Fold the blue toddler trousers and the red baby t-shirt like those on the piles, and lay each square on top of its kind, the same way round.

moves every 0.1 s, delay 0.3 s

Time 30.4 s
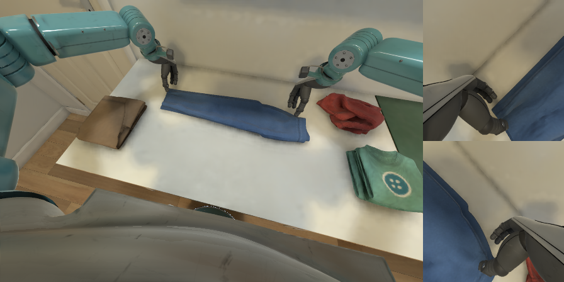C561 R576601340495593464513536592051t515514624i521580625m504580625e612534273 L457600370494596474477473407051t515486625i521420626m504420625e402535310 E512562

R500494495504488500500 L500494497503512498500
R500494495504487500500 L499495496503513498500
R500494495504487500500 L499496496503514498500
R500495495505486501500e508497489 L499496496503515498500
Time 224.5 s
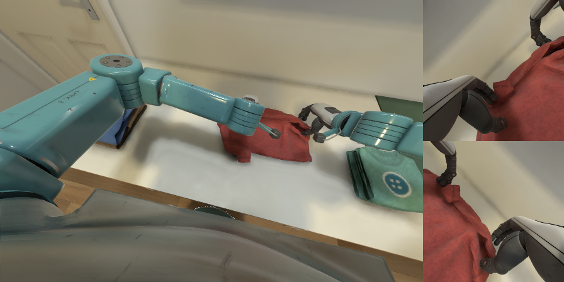C561 R582605324500599514503486599042t515518625i521576626m504575625e630536244 L531605332504598517474517405042t515482624i521425625m504425625e450554317 E512562

R497495489496496500500 L498495487495503502500
R497494490496497500500 L497495489496503501500
R498493491497497500500 L497494491496502501500
R499492492498497500500 L497493492497501501500
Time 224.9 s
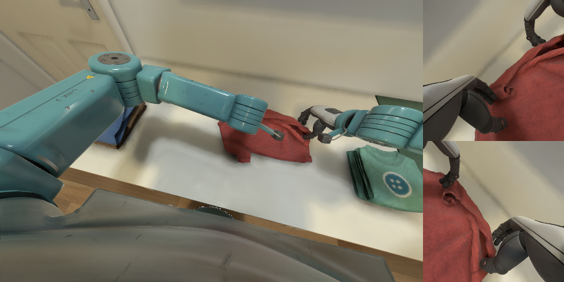C561 R580604319500600505499495600042t515518625i521576626m504575625e630534243 L529604325502600508471508405042t515482624i521425625m504425625e450553317 E512562

R499493492499498500500e502493493 L496493493498501501500
R499493493499498500500 L496493494498501501500
R500493494499498500500 L496493495
R500494494499498500500 L497494496499501500500
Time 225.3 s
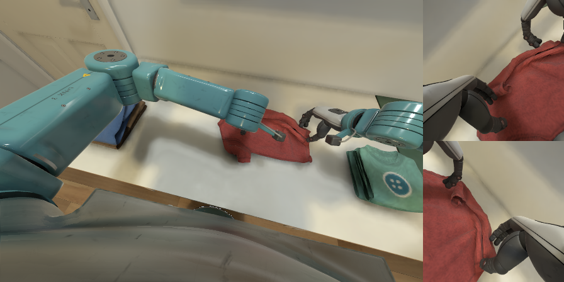C561 R580601315500600502495498600042t515518625i521576626m504575625e631533241 L528601321501600503469503405042t515482624i521425625m504425625e449552317 E512562

R500493495 L497494497
R500494496499499500500 L497495497
R500495497 L497495497499500500500
R500496497500499500500 L498496498
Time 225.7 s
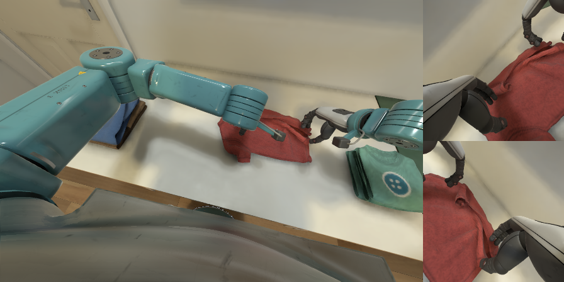C561 R579598313500600500492499600042t515518625i521576626m504575625e632531238 L527598320500600501467501406042t515482624i521425625m504425625e448550318 E512562

R500497498 L499497499
hold
hold
hold
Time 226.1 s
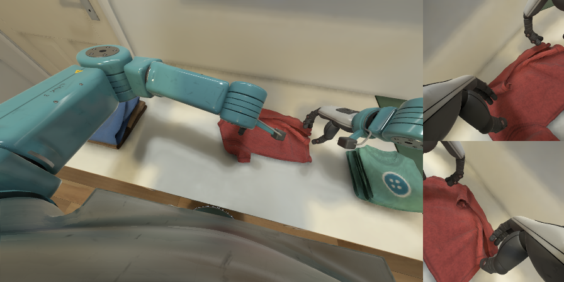C561 R580596311500600500491500600042t515518625i521576626m504575625e632531236 L526596318500600500467500406042t515482624i521425625m504425625e447550318 E512562

R501500503 L499500498500501500500
R501500506502501500500 L497500495
R501501508503502500500 L495501491500501500500
R502502510504503500500 L494501489500501501500
R502503512505503500500 L493501486500502501500
